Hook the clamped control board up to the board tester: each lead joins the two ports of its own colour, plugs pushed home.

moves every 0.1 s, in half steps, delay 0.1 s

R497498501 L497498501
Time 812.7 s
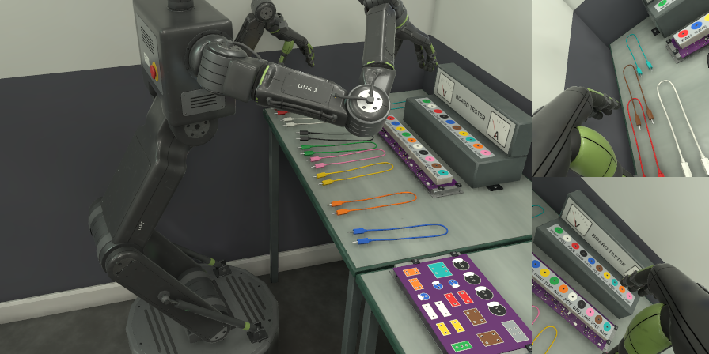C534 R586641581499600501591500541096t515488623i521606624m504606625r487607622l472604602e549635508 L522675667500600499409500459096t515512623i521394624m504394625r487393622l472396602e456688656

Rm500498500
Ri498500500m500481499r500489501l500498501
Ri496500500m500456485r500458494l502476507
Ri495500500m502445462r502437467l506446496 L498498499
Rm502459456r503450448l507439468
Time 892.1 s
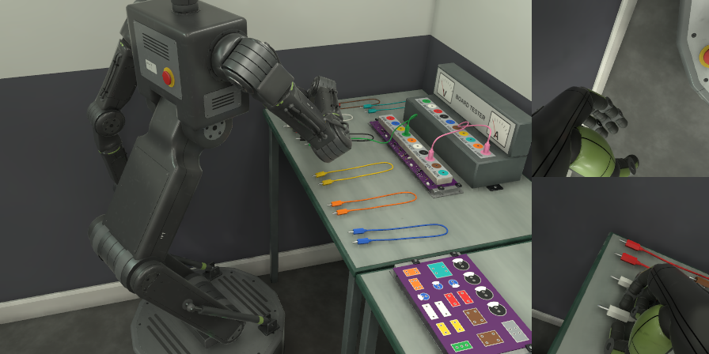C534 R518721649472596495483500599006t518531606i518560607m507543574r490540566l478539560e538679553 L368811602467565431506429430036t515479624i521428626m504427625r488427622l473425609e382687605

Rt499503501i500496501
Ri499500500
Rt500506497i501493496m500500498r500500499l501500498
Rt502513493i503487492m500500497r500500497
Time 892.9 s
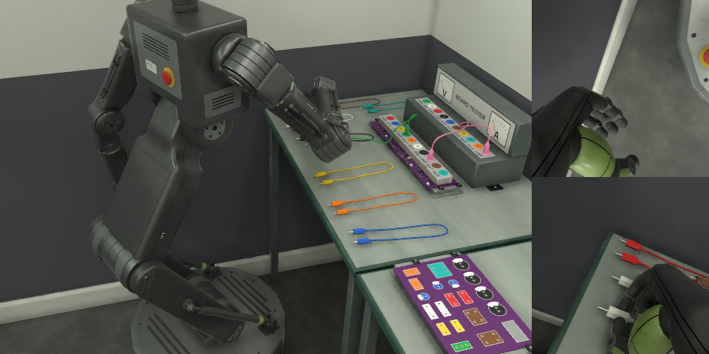C534 R518721649471596495483500599001t518535605i519557606m507543570r490540562l479539556e538679553 L368811602467565431506429430036t515479624i521428626m504427625r488427622l473425609e382687605

Rm500500497r500500497l500500498
Rm500500497r500501497l500500498
hold
Rm500500497r500501498l500501498
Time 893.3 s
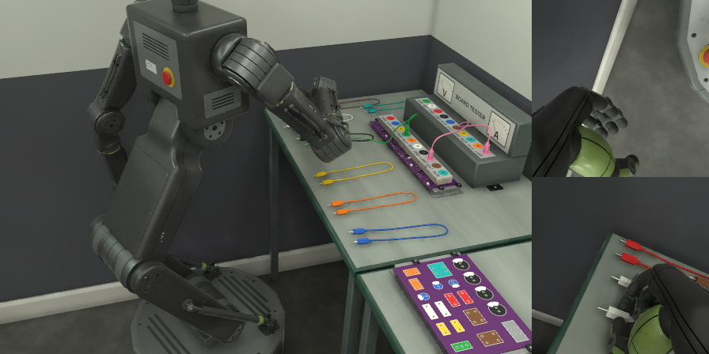C534 R518721649471596495483500599001t518535605i519557607m507544566r490540559l479540554e538679553 L368811602467565432506429430036t515479624i521428626m504427625r488427622l473425609e382687605

R502498501500500500500t501515492i502485492l500501498
R501490498t501513493i502487493m500501498r499501498
R505480496t501512494i501488494l500501499
R513464491498500496500t501507496i501492496m500501498r500501499l500501499
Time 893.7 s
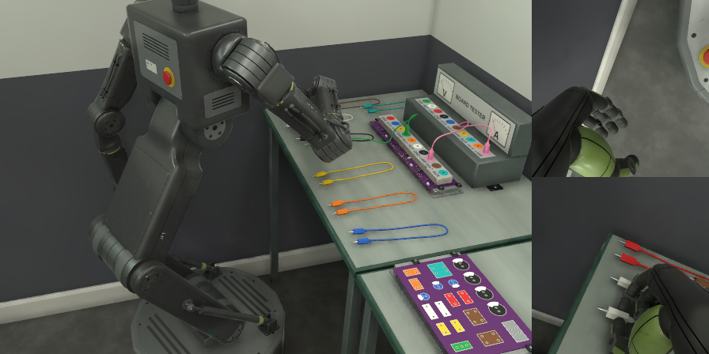C534 R518719649472596495483500599001t518534606i521556608m507544563r490542556l478541552e539678552 L369811602467565431506429430036t515479624i521428626m504427625r488427622l473425609e382687605

R526450486499502490500t501503498i499496498r500501499
R542442475498504480500r500502499l500501499
R554442468497506475500t501504498i499495497
R561448463498508470500t500505497i500494496
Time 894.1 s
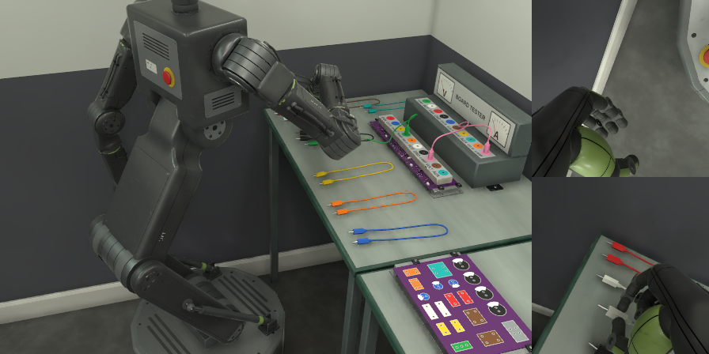C534 R527708644484599495486503599001t518535606i519557608m507545562r490543555l478542551e545673549 L368811602467565431506429430036t515479624i521428626m504427625r488427622l473425609e382687605

R565454461497508467500t500506497i501493496m500500501
R565458461496508465500t501507496i502492495
R565460461496508465500t501508496i502491495
R566462459496510465500i502491494
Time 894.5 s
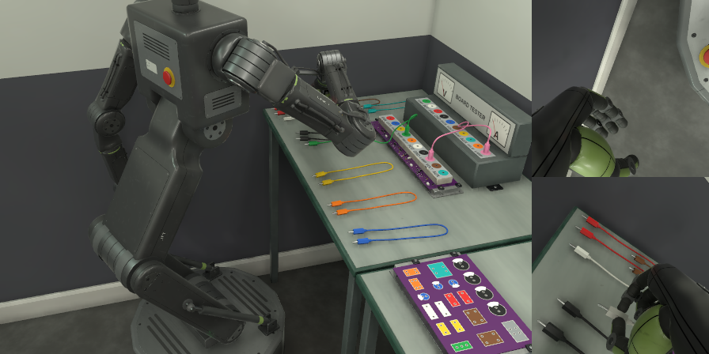C534 R542699636510599493494508600001t518535606i519557608m507545563r490543555l478542550e552667543 L369811602467565431506429430036t515479624i521428626m504427625r488427622l473425609e382687605

R565460461498510466500
R565460461498508466500t500510496i501489494
R565462461496508465500t501509496i501490495
R566468459496508465500t501505498i501493497
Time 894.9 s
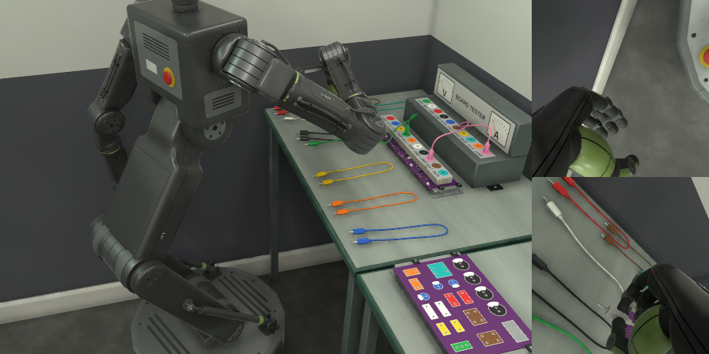C534 R557691627535593490503509600001t518534606i519556608m507545563r490543555l478542550e556662536 L369811602467565431506429430036t515479624i521428626m504427625r488427622l473425609e382687605

R568476460495508466500i501495497
R571486460495508466500t500505498
R575494457496510465500
R573498456496510465500
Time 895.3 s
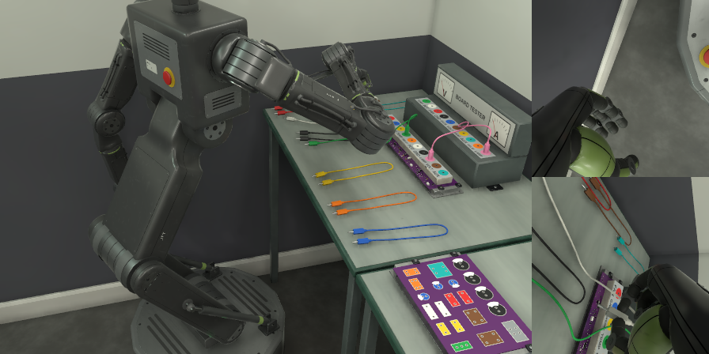C534 R573687618557581485512510599001t518534606i519556608m507545563r490543555l478542550e558658528 L369811602467565431506429430036t515479624i521428626m504427625r488427622l473425609e382687605

R573500456496508465500
R575500457496508465500
R575500457499508464500e500488460
R575500457498508466500
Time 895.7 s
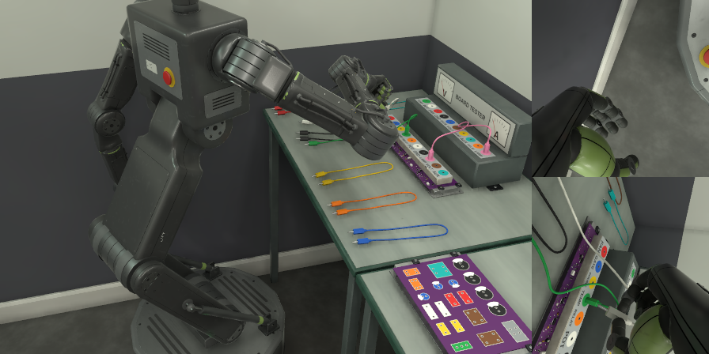C534 R590686608575563479521507598001t518534606i519556608m507545563r490543555l478542550e558657519 L369811602467565432506429430036t515479624i521428626m504427625r488427622l473425609e382687605

R573500459496508465500
R571506462496508465500
R565516468498508470500i501494497
R548534481498506477500
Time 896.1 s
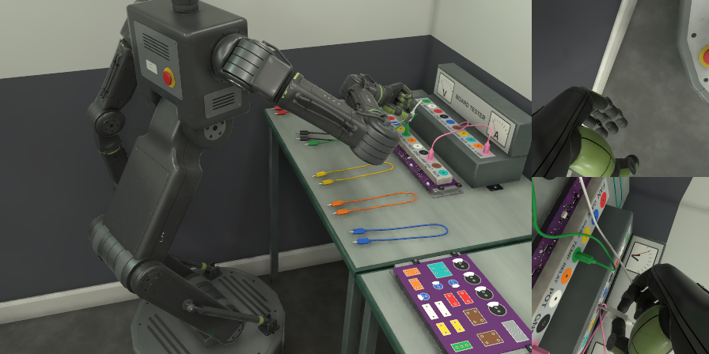C534 R606687600586543473528503596001t518534606i519556608m507545563r490543555l478542550e557657514 L369811602467565432506429430036t515479624i521428626m504427625r488427622l473425609e381687605

R533546493499504483500
R518544502500502488500
R510530504
R503514502499500497500
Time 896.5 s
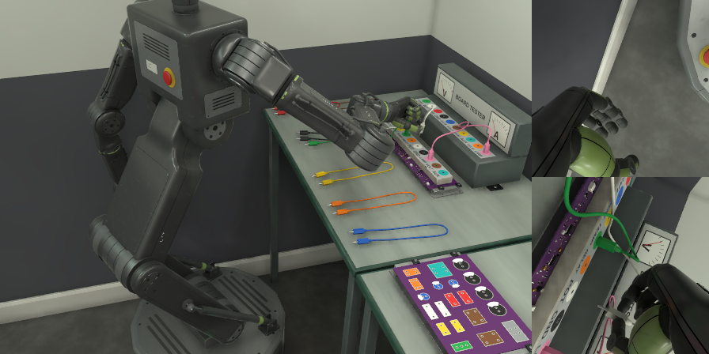C534 R611695599589535471530500595001t518534606i518556608m507545563r490543555l478542550e555661515 L369811602467565432506429430036t515479624i521428626m504427625r488427622l473425609e381687605

hold
R499500502
hold
R499502502498500499500t501506497i502493496r500500501l501500501
R499508502496500495500t501508497i502492495
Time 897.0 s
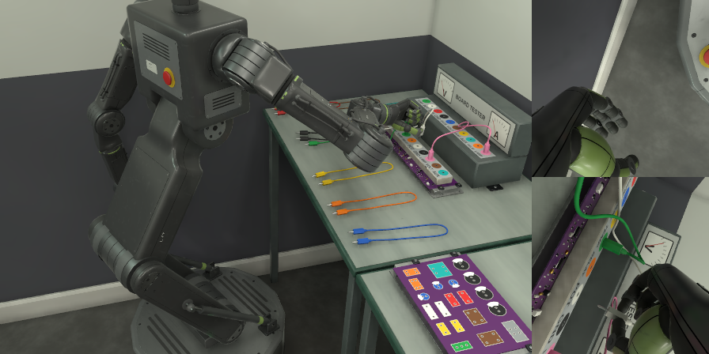C534 R612696599589534471530500595001t518534606i518556608m507545563r490543555l478542550e554662516 L369811602467565432506429430036t515479624i521428626m504427625r488427622l473425609e381687605

R498516503494500491500
R497520505495500490500t501509496i501491494
R497520505495500490500i501491495r500500499
R497516505494500491500l500500499
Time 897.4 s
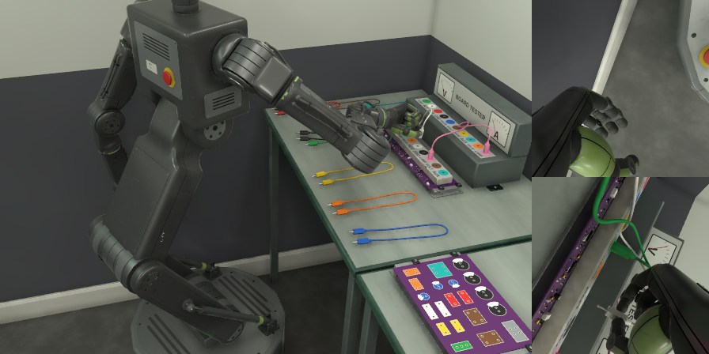C534 R611700600591527470530502595001t518534607i519556608m507545563r490543556l478542551e553665518 L369811602467565432506429430036t515479624i521428626m504427625r488427622l473425609e381687605

R496512502494500494500
hold
R499500502
hold
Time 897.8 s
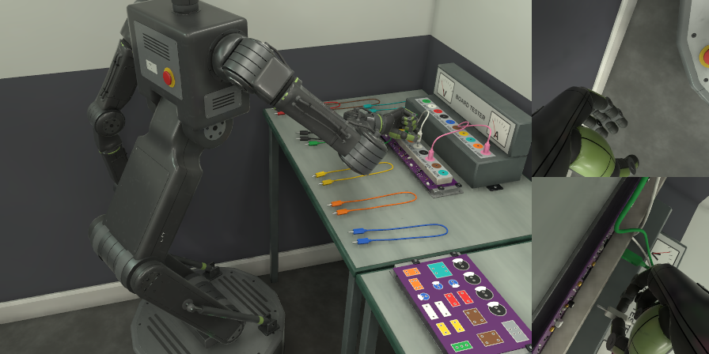C534 R611702600592523469531504595001t518534607i519556609m507545563r490543556l478542551e552666519 L369811602467565432506429430036t515479624i521428626m504427625r488427622l473425609e381687605

hold
hold
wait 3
R502500501i501490494
R502502501500500496500
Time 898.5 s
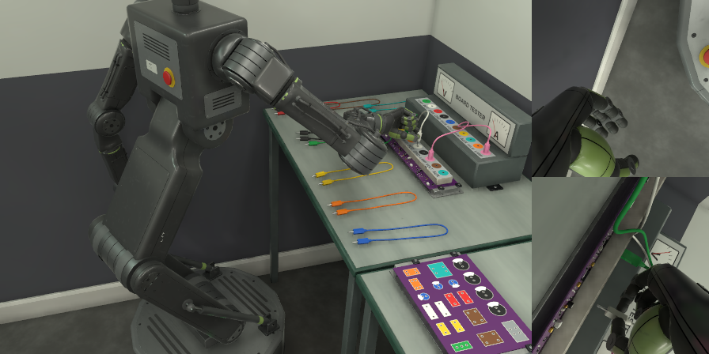C534 R611702600592523469531504595001t518534607i519556609m507545563r490543556l478542550e552666519 L369811602467565432506429430036t515479624i521428626m504427625r488427622l473425609e381687605

R500504500
R498506499499500497500t501510495
R500506500e502498504
R499506502
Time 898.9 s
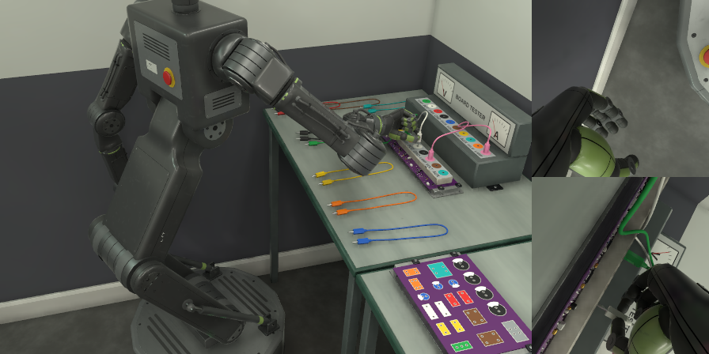C534 R611703600593521469531503595001t518534607i518556608m507545563r490543556l478542550e552666520 L369811602467565432506429430036t515479624i521428626m504427625r488427622l473425609e381687605

R502506501
R500506500
R499506502t501511495i502489493
R499504502t501510496i502490494
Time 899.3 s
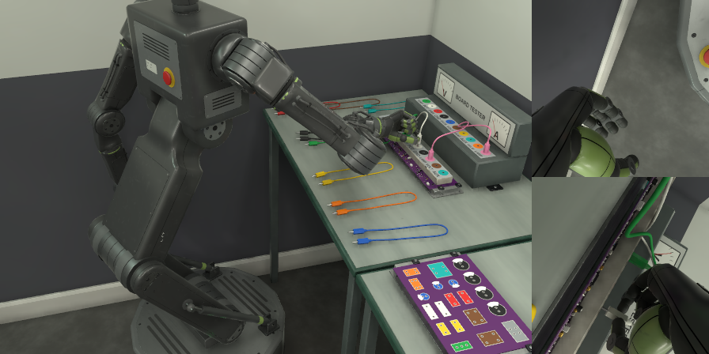C534 R611704600593521469531503595001t518534607i518556609m507545563r490543556l478542550e552667520 L369811602467565432506429430036t515479624i521428626m504427625r488427622l473425609e381687605

R500504500t501510495
R502504501t502512494i503488492
Rt502514493i503486491
Rt502516491i503485489
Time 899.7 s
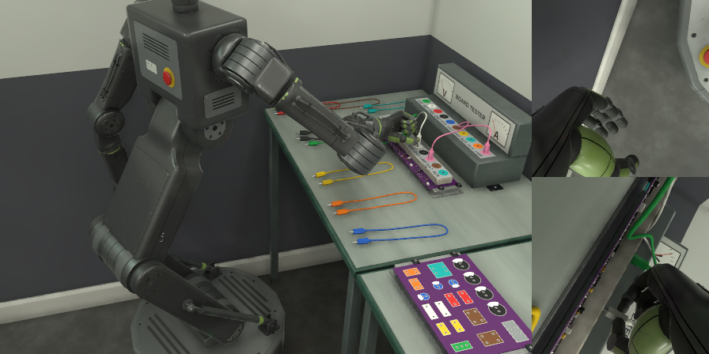C534 R611704600593521469531503595001t518534607i518556609m507545563r490543556l478542550e552667520 L369811602467565432506429430036t515479624i521428626m504427625r488427622l473425609e382687605

Rt503518490i504483488
R500502500501500503500t503523485i505478483
R499506502507500511500t504526482i506476480
R501508503514500516500i506476480
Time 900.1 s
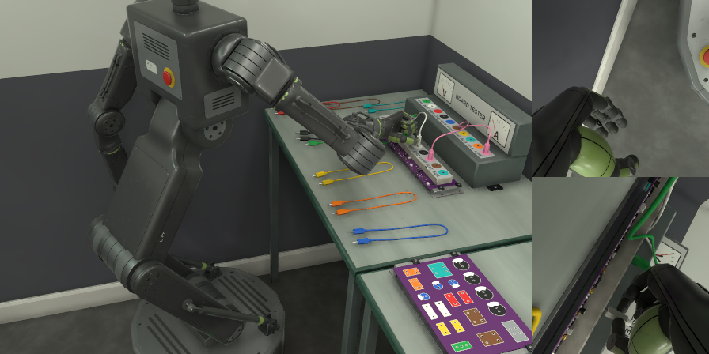C534 R611705600593523470531503595001t518534607i519556608m507545563r490543556l478542550e552667520 L369811602467565432506429430036t515479624i521428626m504427625r488427622l473425609e382687605

R499514502510500511500t504526481
R496520502505500503500
R496524500504500500500
R496524500
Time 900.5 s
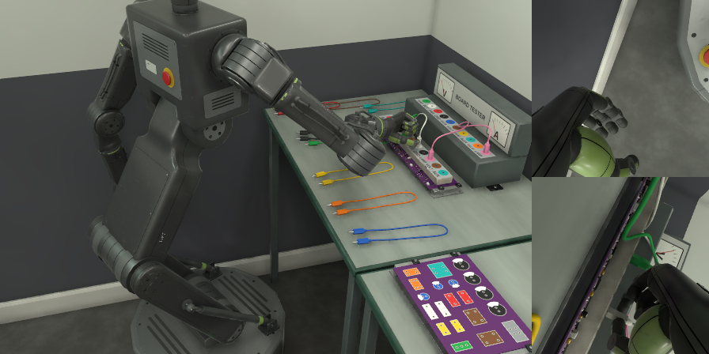C534 R611707600591529471531498595000t517535607i518556609m507545563r490543556l478542550e551667519 L368811602467565432506429430036t515479624i521428626m504427625r488427622l473425609e382687605

R495526497
R494530494501500503500
hold
hold
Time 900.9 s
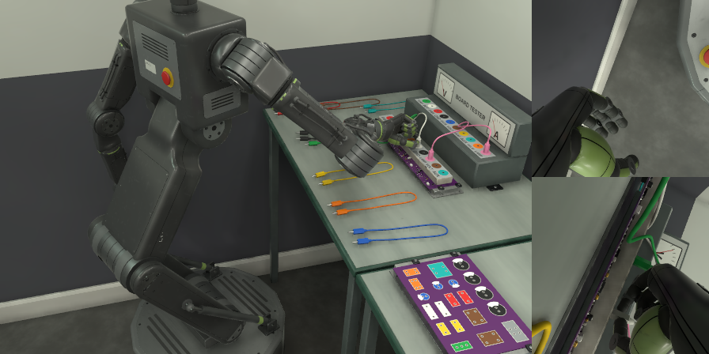C534 R610707600591529472531496595000t515536606i518557609m507545563r490543556l478542550e551668519 L368811602468565431506429430036t515479624i521428626m504427625r488427622l473425609e382687605

R497520498
R497514498495500504500
R498506499
R499500502496500502500
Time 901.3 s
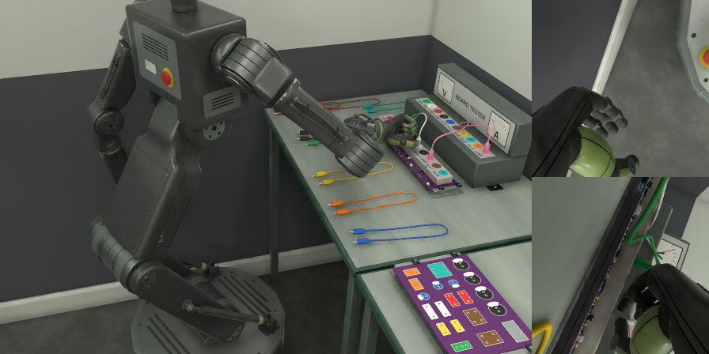C534 R610707600591530471531497595000t515536606i518556609m507545563r490543556l478542550e551667519 L369811602467565431506429430036t515479624i521428626m504427625r488427622l473425609e382687605

R501494503
R502490504497500501500
hold
R501492503
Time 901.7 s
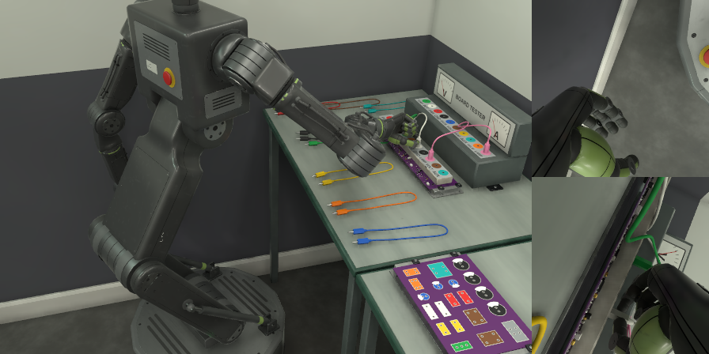C534 R611707600591530470531500595000t517535607i518556609m507545563r490543556l478542550e552667519 L369811602467565432506429430036t515479624i521428626m504427625r488427622l473425609e381687605

hold
hold
hold
R499498502500500500500
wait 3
Rt503525481
hold
hold
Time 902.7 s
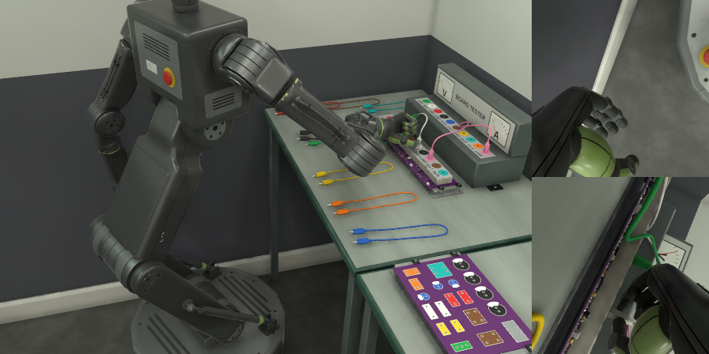C534 R611706600591530471531500595000t517535607i518556609m507545563r490543556l478542550e552667519 L369811602467565432506429430036t515479624i521428626m504427625r488427622l473425609e381687605

hold
Rt503524483i506477480
Rt501513493i503487492
Rt500499500i500499500
Rt500497500i500502500
Rt500495501i499505500
Rt500490501i499512499m500499503r500498502l500498502
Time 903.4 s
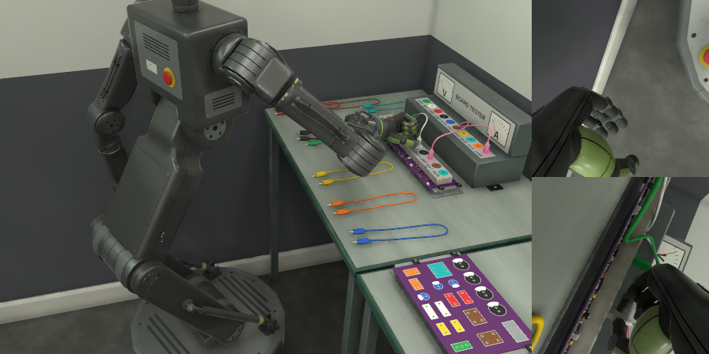C534 R610706600591530471531500595003t517533607i518557609m507545563r490543556l478542550e552667519 L369811602467565432506429430036t515479624i521428626m504427625r488427622l473425609e381687605

R501500498i499509499m500499507r500499504l500499503
Rt500498499m500498507r500498507l501498506
Ri500500499m499500506r500499506l500500504
Rt500503499m499500505r500499503l500500502
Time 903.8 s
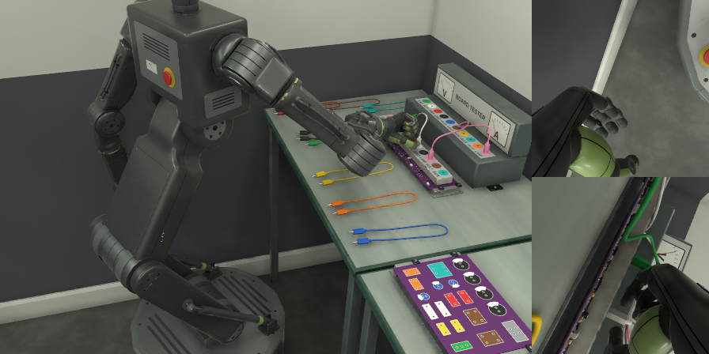C534 R611706600591530471531500595014t517526607i517567608m507543570r490541561l478540555e552667519 L369811602467565432506429430036t515479624i521428626m504427625r488427622l473425609e381687605

Rr500500502l500500502
Rr500500502
hold
R496490502r500500502l500500501
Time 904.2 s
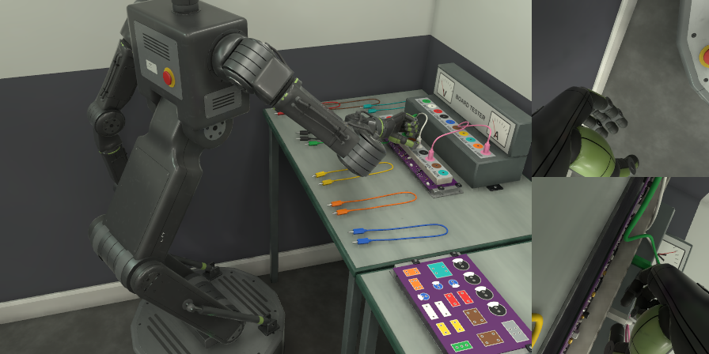C534 R611706600591530471531500595012t517528607i517566608m506543574r490541565l478540558e552667519 L369811602467565432506429430036t515479624i521428626m504427625r488427622l473425609e381687605

R490474505
R483456508
R475444510502500501500l501499501
R467446515504500509500
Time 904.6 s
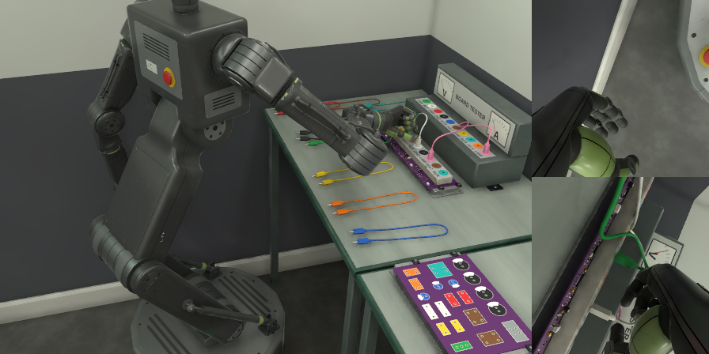C534 R607698601591531471531500595012t517528607i517566608m506543574r490541566l478540559e553665518 L369811602467565432506429430036t515479624i521428626m504427625r488427622l473425609e381687605

R460454518508502521500
R457466520511502531500
R459476519512502534500
R461482520514502535500e510490511
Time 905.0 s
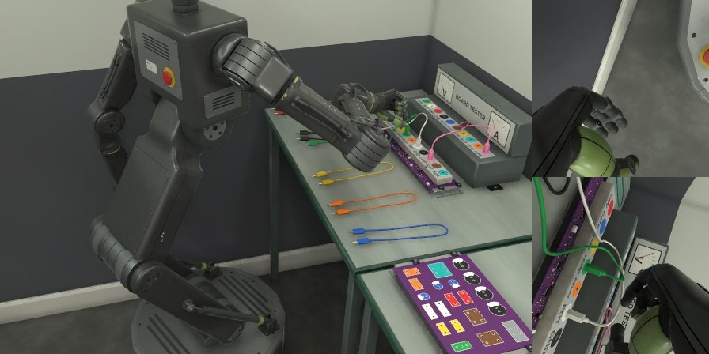C534 R598691605582550473532499595012t517528607i517566608m506543574r490541566l479539559e554663519 L369811602467565432506429430036t515479624i521428626m504427625r488427622l473425609e381687605

R464486520514502535500
R467490522514502535500
R470498526512502536500
R473506531512502536500
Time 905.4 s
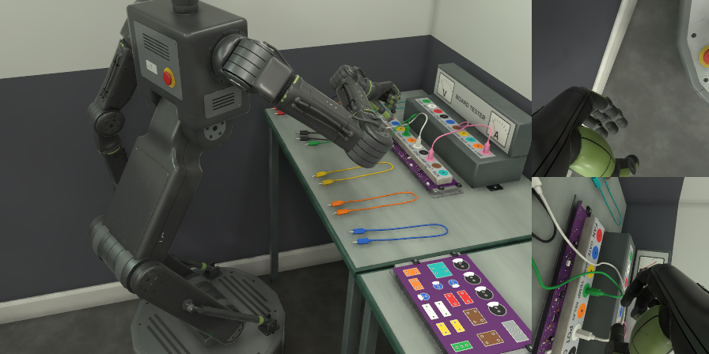C534 R589690610566572478533499594012t517528607i517566608m506543574r490541566l479539559e556662522 L369811602467565432506429430036t515479624i521428626m504427625r488427622l473425609e381687605

R479510534514502535500
R480514535514502535500
R480514532514502535500
R480516532514502535500
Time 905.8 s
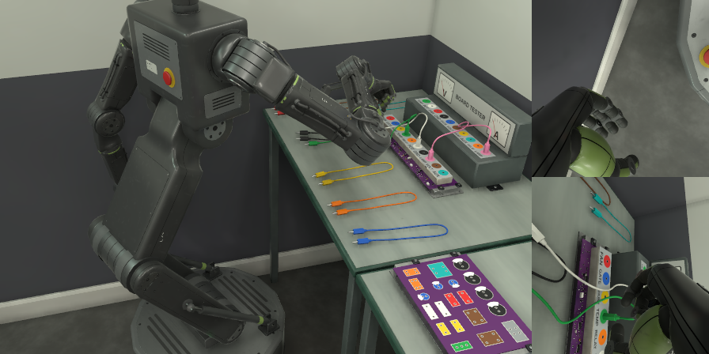C534 R584694617544589485535499594012t517528607i517566608m506543574r490541566l479539559e555664527 L369811602467565431506429430036t515479624i521428626m504427625r488427622l473425609e381687605

R481516533514502535500
R481518533514500535500
R482522529514500535500
R483526527514502535500
